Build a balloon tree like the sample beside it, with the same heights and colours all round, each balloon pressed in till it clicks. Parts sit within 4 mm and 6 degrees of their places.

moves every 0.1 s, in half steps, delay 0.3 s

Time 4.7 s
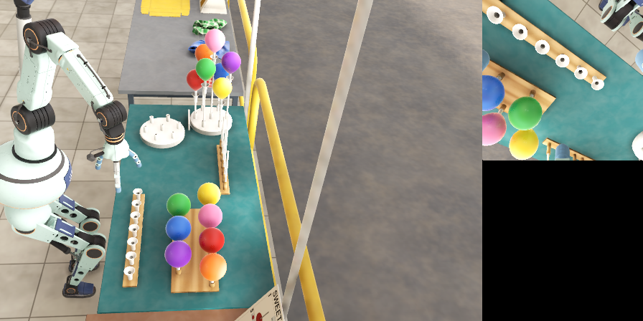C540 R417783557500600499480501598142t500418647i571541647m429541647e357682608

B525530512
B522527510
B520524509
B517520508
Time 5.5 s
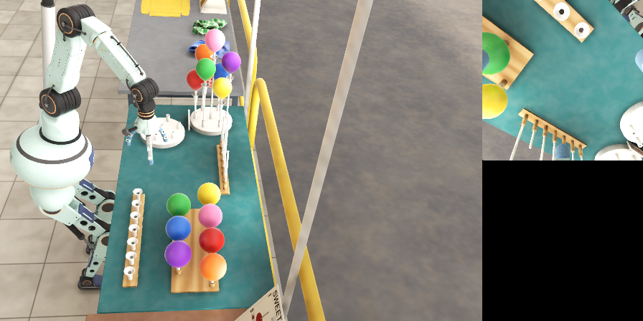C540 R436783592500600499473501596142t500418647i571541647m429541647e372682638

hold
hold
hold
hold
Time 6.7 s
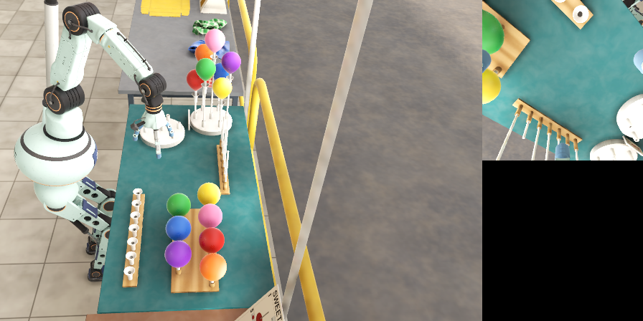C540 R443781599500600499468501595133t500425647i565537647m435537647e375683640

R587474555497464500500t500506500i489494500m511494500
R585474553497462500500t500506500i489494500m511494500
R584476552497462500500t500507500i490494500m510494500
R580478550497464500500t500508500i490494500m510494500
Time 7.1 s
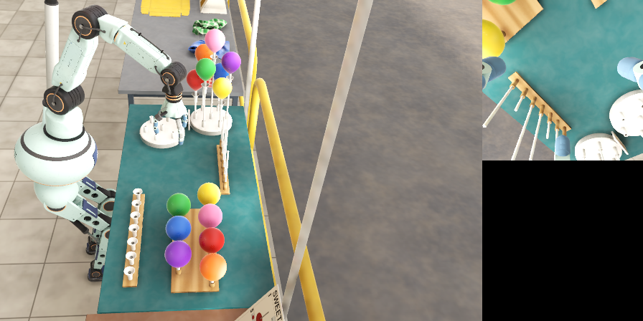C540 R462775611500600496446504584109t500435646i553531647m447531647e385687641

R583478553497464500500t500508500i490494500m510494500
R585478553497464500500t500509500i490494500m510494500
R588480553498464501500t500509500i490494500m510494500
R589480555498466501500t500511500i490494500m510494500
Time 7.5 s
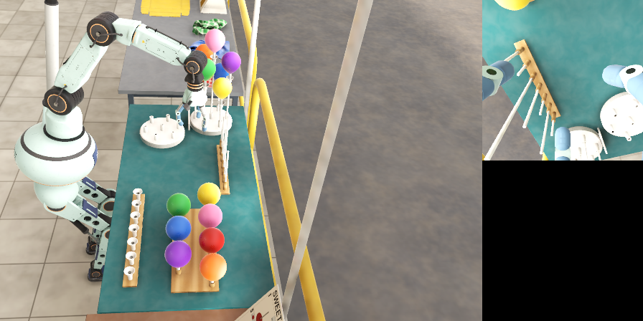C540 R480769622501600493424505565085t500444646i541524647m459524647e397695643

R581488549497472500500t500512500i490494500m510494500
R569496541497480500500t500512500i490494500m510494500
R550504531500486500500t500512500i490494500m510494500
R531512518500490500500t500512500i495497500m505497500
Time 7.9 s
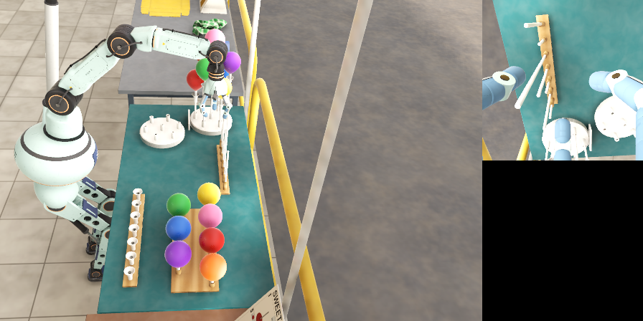C540 R499765634501600491410505543059t500456646i529517647m471517647e414710646

R514508507t500512500i495497500m505497500
Rt500509500i499499500m501499500
R500500500t500509497i485492494m515491494
Rt500504500i499499500m501499500
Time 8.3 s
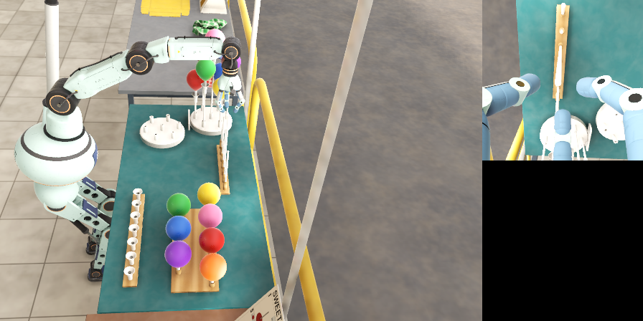C540 R509766640502600491406505534034t500471647i520512647m480512647e423723647

R500504500t500509497i489494495m511494495
R502518499t500500501i505503502m495503502
R503538497t500499501
R503558497
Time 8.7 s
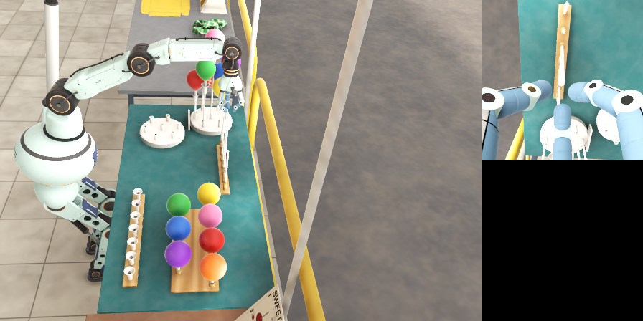C540 R509766640502600491406505534017t500480645i513507645m487507645e423722647

R502572499
R500574500m498501501
R498572501t500504501i497498501m503498501
R498554501t500504500
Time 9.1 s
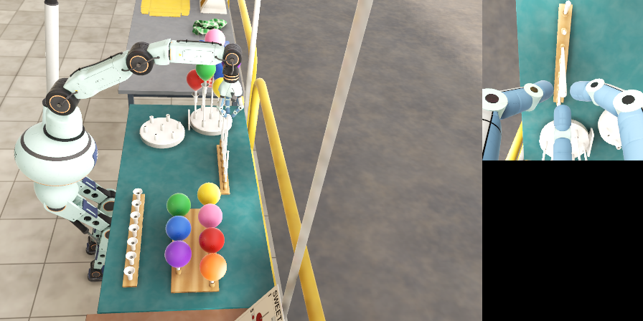C540 R509776640502600491406505534022t500481646i516509646m484509646e421721647

R500536500t500505500i496498500m505497500
R500516500t500506500i495497500m505497500
R500506500t500505500i495497500m505497500
Rt500505500i495497500m505497500
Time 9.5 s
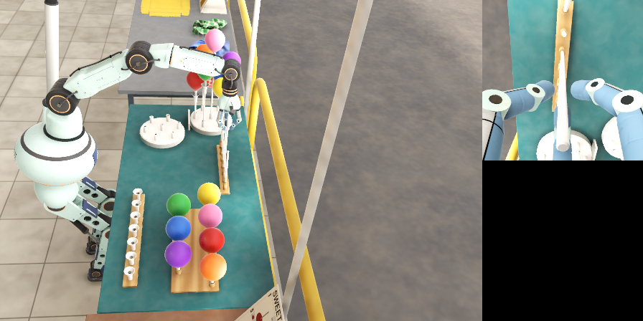C540 R509790640502600491406505534017t500484647i514508647m486508647e421721648

Rt500505500i495497500m506497500
Rt500501499i499499499m506497499
Rt500503498i495497497m505497497
Rt500507495i489494493m509495493
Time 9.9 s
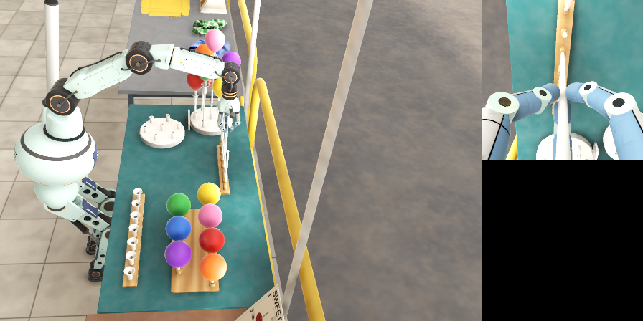C540 R509791640502600491406505534006t500489647i510506647m491505647e421721648

Rt500510495i486493492m512493492
Rt500508496i489494494m509495494
hold
hold
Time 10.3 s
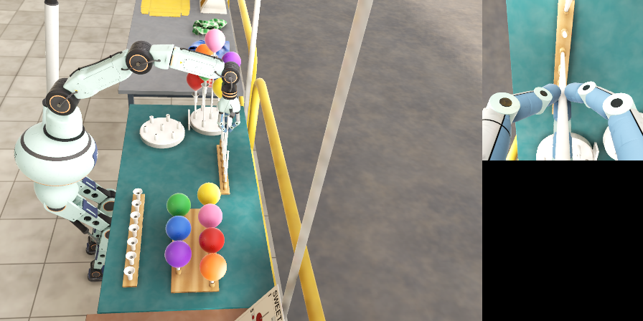C540 R509791640502600491406505534003t500490646i509505647m492504647e421721648

R500480500m510495494
R500460500t500508496i489493493
R501446502
R500444500m511494494
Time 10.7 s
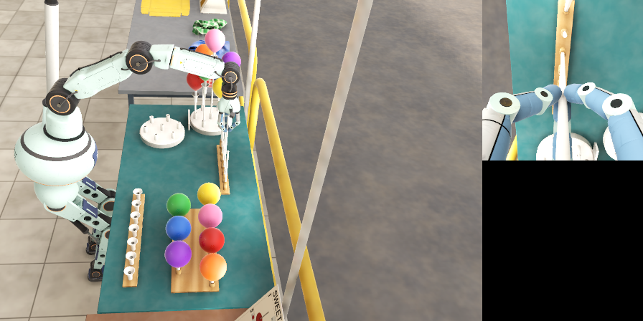C540 R509791640502600491406505534003t500490646i509505647m492504647e421720648

R502448499t500509496i488493493m511494493
R502458499
R500478500i488492493
Rt500509495i488492492m512494493
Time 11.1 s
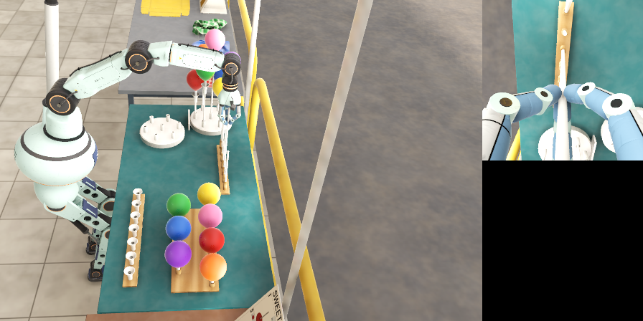C540 R509779640502600491406505534003t500490646i509505647m492504647e421720648

Ri487492492
hold
R497500503t500510495i487491492m513493492
R485498513i486491491
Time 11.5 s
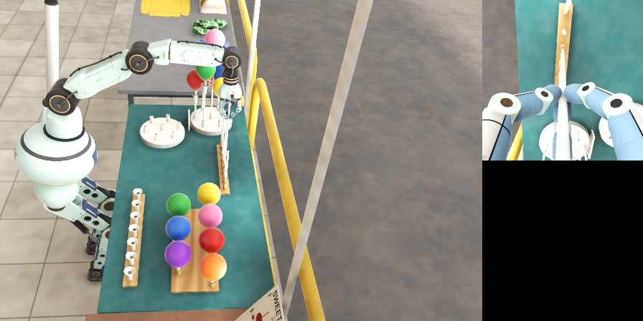C540 R509775640502600491406505534003t500491646i509505647m493504646e421721647

R467496529
R444492548
R427490563
R418488570
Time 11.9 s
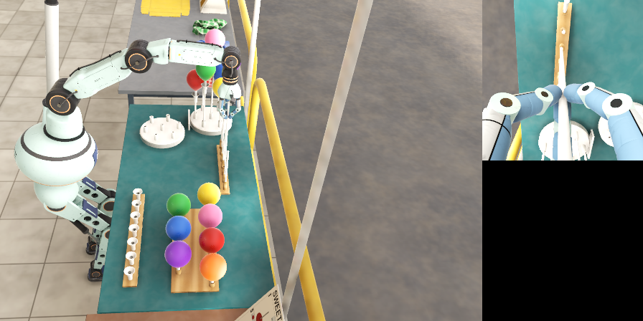C540 R507775642502600491406505534003t500491646i509505647m493504646e417715649

R415488573
R417490572500500503500
R417492572
R417492572
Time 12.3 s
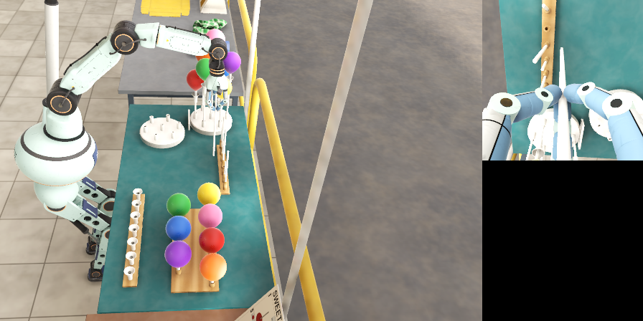C540 R491773656503600490406506534003t500491646i509505647m493504646e401698655

R417492572
R418492573503498503500
R418492573
R417494572
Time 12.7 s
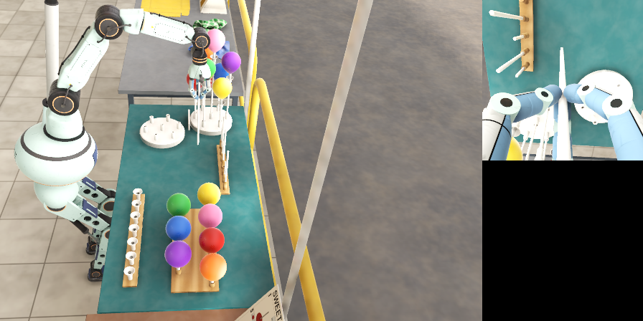C540 R472771672502599490406505534003t500491646i509505647m493504646e387689659

R417496572
R418496570
R419498572
R424504568
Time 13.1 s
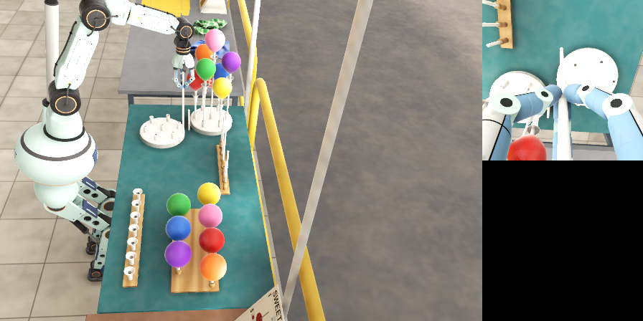C540 R454770688502600491406505533003t500491646i509505647m493504646e375684660

R432508559
R450514543
R473516526
R488510513
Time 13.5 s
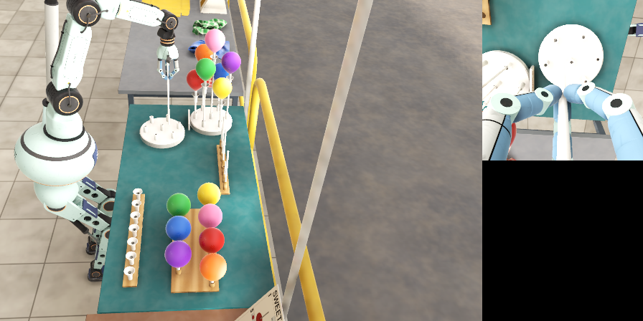C540 R436770703502600491406504533003t500491646i509505647m493504646e368681660

hold
hold
R502500499
hold
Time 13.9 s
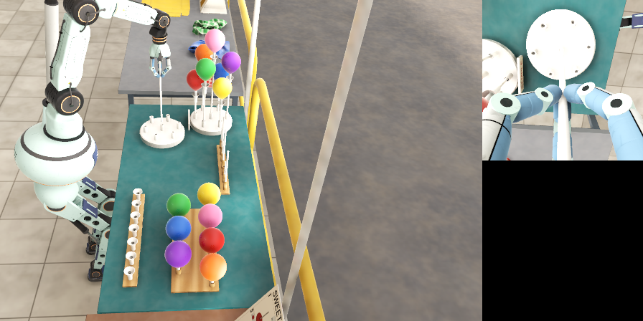C540 R431772708501600491406504533003t500491646i509505647m493504646e368681660

hold
R502496506
R503494510
R504496507
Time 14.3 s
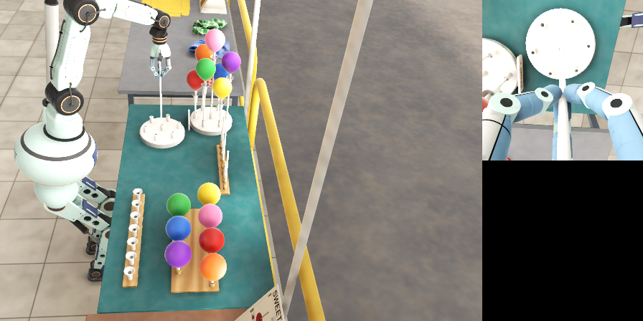C540 R431772708501600492406504533003t500491646i509505647m493504646e368681660

hold
R500500500
hold
R500502500
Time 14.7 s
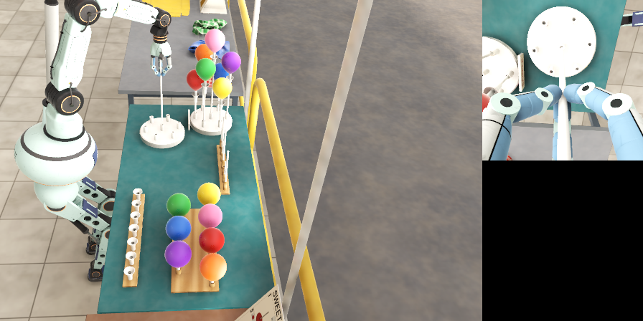C540 R431771710501600492406504533003t500491646i509505647m493504646e368682661

R498508501
R498514501
R498516501
R498516501
R500514500500498500500
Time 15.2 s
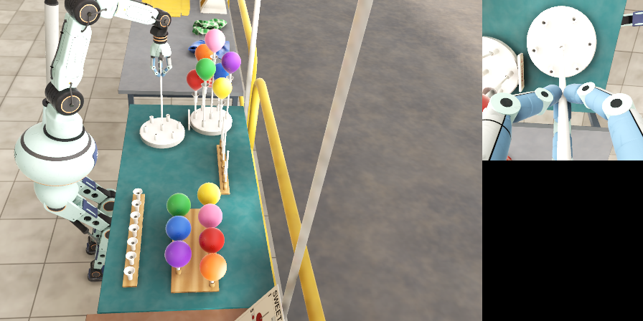C540 R431773710501600492406504533003t500491646i509505647m493504646e369682661

R500512500
R500512500
R500512500
hold
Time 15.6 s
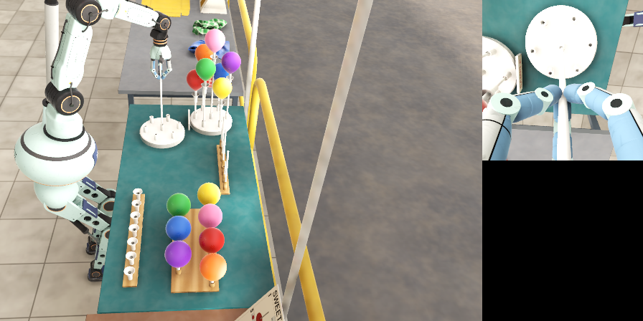C540 R431776710501600491405503532003t500491646i509505647m493504646e369682662

hold
hold
R500514497
R499526496503500500500
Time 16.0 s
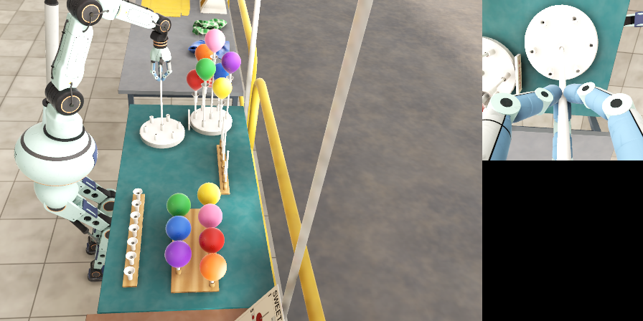C540 R431778710501600492405504532003t500491646i509505647m493504646e370682662

R500532497
R500530497
R500520500
hold
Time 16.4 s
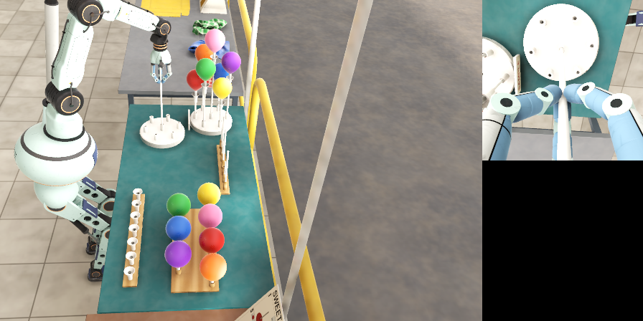C540 R431783709501600493405503532003t500491646i509505647m493504646e371683663

hold
hold
Rt500505498i493495496m506496497
Rt500499500i499500500m501500500
Rt500498500i502501500m498501500
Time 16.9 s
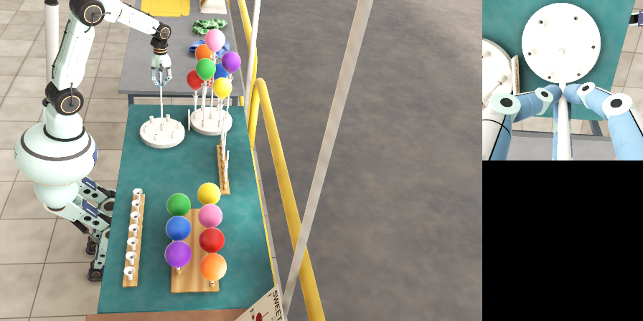C540 R431785709501600493405503532003t500491646i509505647m493504646e372683664

Rt500496500i504502500m497502500
Rt500491499i508505499m491506499
Rt500491500
Rt500495500i505503500
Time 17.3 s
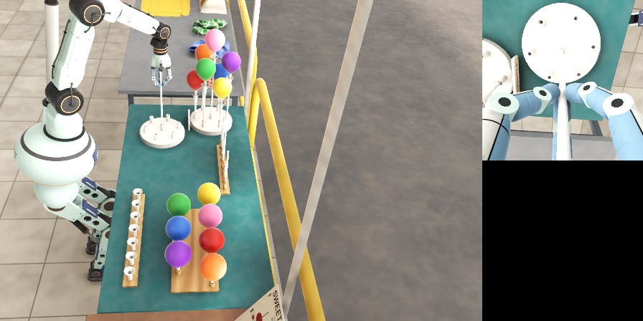C540 R431785709501600493405503532007t500488647i511506647m491505647e372683664

hold
hold
hold
R500480500
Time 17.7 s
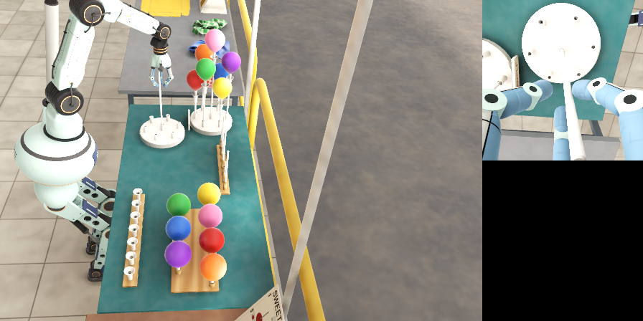C540 R431785709501600493405503532024t500480646i517510646m483510646e372683664

R500460500
R500448500
R500440500
R500434500
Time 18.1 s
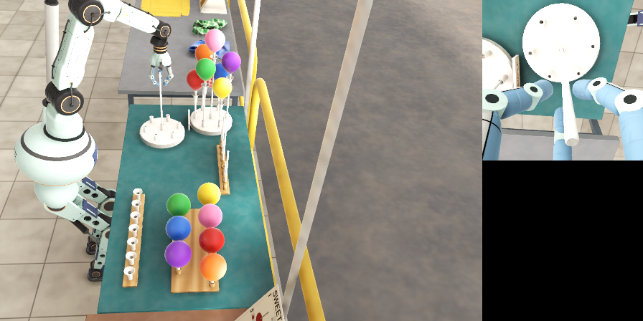C540 R431781709501600493405503532024t500480646i517510646m482510646e370683662

R502436499
R506438498500502500500
R515446495500504500500
R532460488500506500500
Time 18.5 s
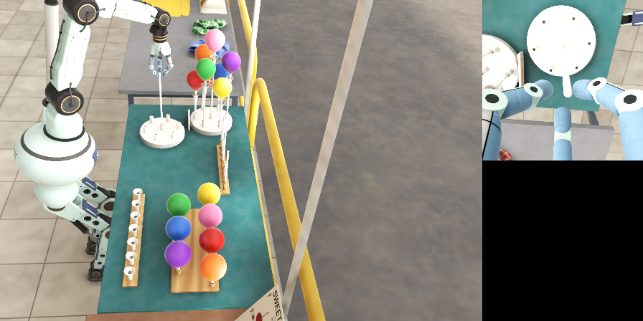C540 R431767709501600493405503532024t500480646i517510647m482510646e367681659

R550478478500508500500
R569500470500510500500
R581516465500510500500
R588530461502512499500
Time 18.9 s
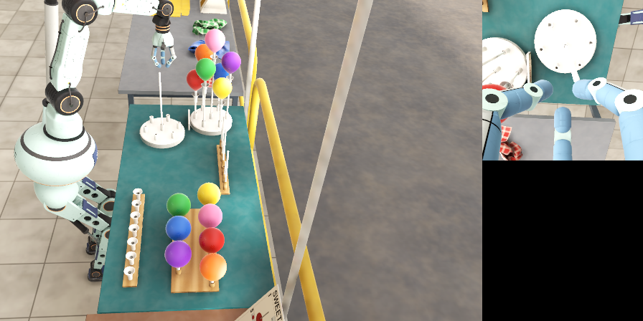C540 R438758706501600493407503537024t500480646i517510647m482510646e368682660

R590538460502514499500
R588542458502516499500
R588546461500516497500
R586548463500516497500
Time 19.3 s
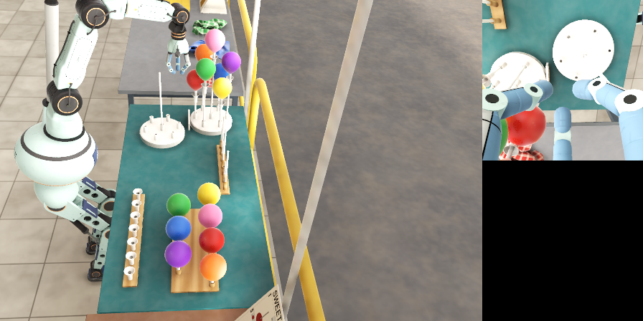C540 R456763698500600494411502545024t500480646i517510647m482510646e380686663

R586550463502516499500
R585552461503516497500
R584554462502516496500
R582554464500516497500
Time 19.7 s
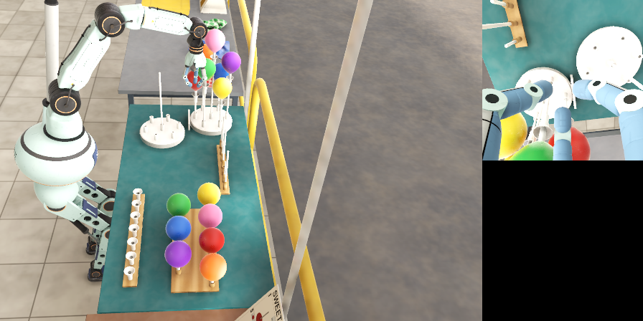C540 R475774689499600495417502556024t500480646i517510647m482510646e395696664

R581554465502514499500
R575550467502510499500
R566544472500508497500
R548534480500506497500
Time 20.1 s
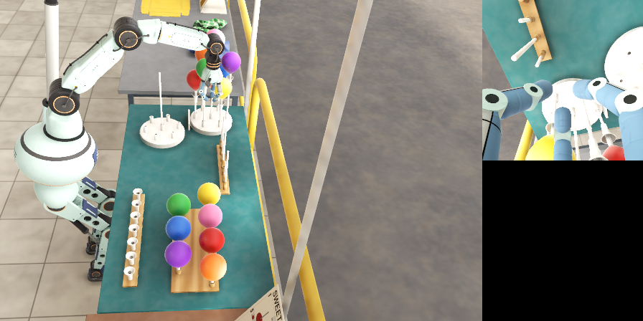C540 R494785681499600497424502565024t500480646i517510647m482510646e411709664

R531522487500504500500
R515510493
hold
R500500500
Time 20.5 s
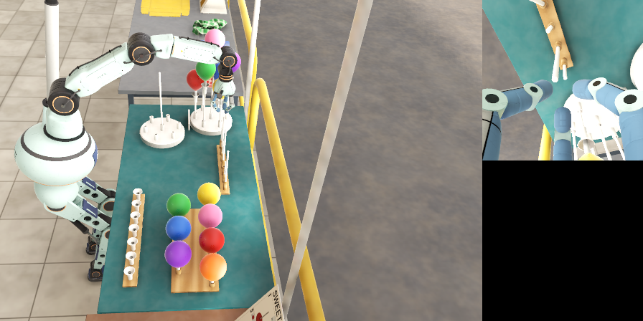C540 R505793676499600497427501569024t500480646i517510647m482510646e420722662

hold
R500502500
R499518498500500497500
R499536498
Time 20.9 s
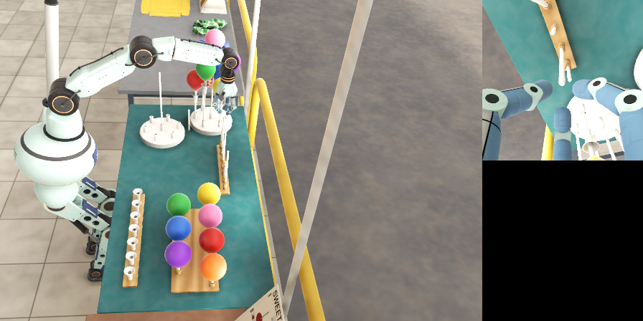C540 R506793676499600497428502569024t500480646i517510647m482510646e421722662

R500554497500500497500
R502570499
R500574500
R500568500t500505500i496498500m503498500
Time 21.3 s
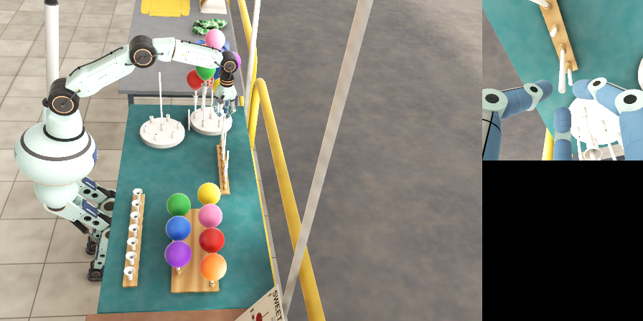C540 R506801675501600497428503569024t500480646i517510647m482510646e421722662

R500552500
R500534500i496497500m503498500
R500516500t500505500i496497500m504498500
R500506500i496497500m504498500
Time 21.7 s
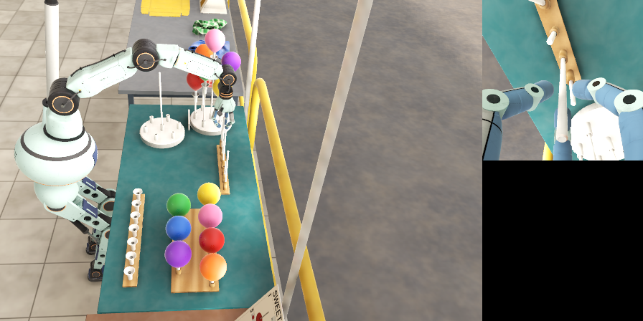C540 R506815675501600497428503569019t500484646i515509647m484509646e423727663

Rt500505500i495498500m504498500
Rt500505500i495498500m504498500
Rt500505500i495498500m504498500
Rt500503500i497498500m504497500
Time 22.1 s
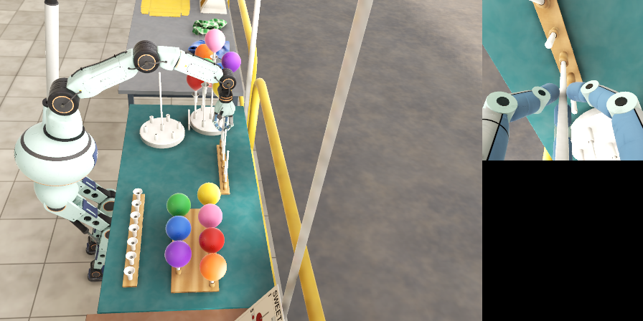C540 R506818675501600497428503569009t500489646i511506647m488507646e424727663

Rt500503498i495497497m504497497
Rt500507496i490494493m509494494
Rt500511494i485491490m513492491
Rt500510494i487492491m513493492
hold
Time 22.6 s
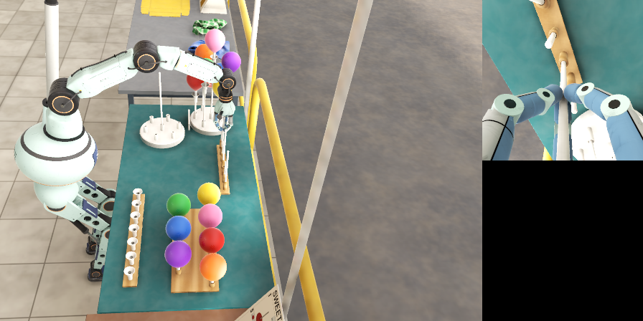C540 R506817675501600497428503569004t500491647i508505647m490506647e424727663

hold
R500482500
R500462500
R500446500
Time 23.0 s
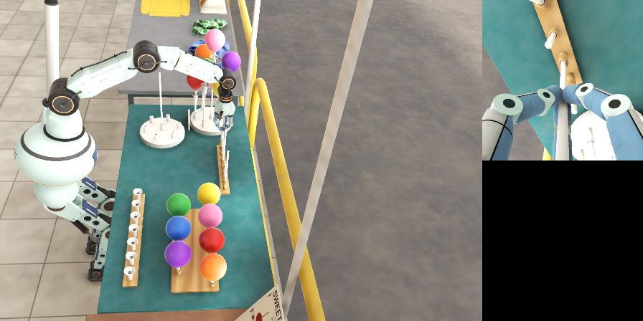C540 R506817675501600497428503569002t500492646i507504646m490506646e424727663

R500440500
R500448500
R500458500
R500476500
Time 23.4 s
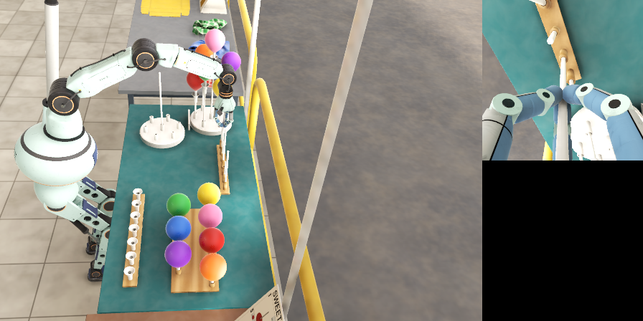C540 R506808675502600497428503569002t500492646i507504646m490505646e422724662

hold
hold
hold
R481500503
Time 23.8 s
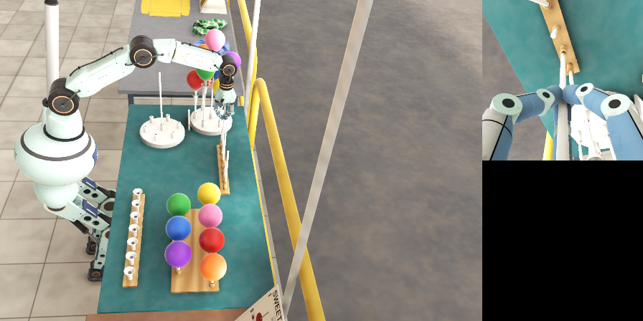C540 R506801675502600497428503569002t500492646i507504646m490505646e421722662

R461500507
R440496512
R421496518
R410496527501500502500
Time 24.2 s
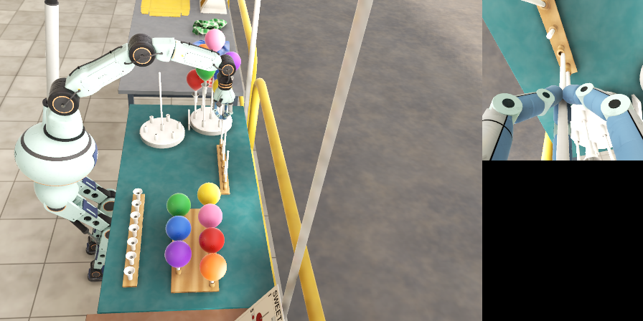C540 R502801676502600497428503569002t500492646i507504646m490505646e418718662

R408498534501502502500
R412498542501502502500
R414498547i488494492
R421498555501502502500
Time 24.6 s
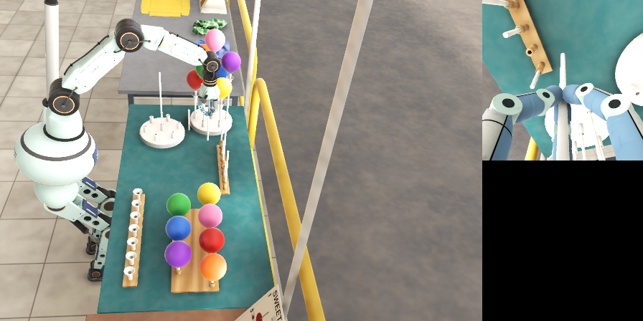C540 R483801682502600498428503569002t500492646i507504646m490505646e405703663

R424496562
R430496568
R437498570504500502500
R448500568
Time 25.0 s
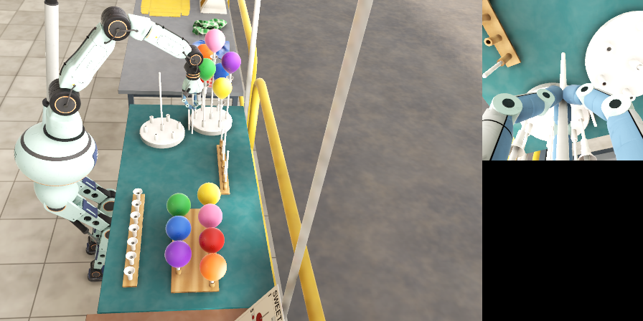C540 R465800694502600498429502570002t500492646i507504646m490506646e394695666

R457498563501502502500
R470498547
R481500533
R490500516
